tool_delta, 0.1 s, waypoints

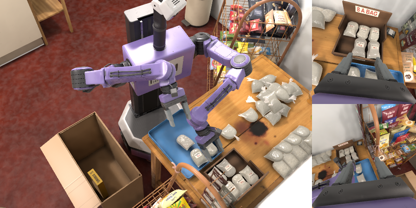R 107 1078 605, 33 67 -66, -90 0 -45, 63. L 286 1331 566, 46 71 -54, -76 0 -64, 67. Base. Camera 2178, 1 85 53, 100 -1 0

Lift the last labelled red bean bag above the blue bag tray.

R500500500500500499500 L410531424498499502500 B500500500
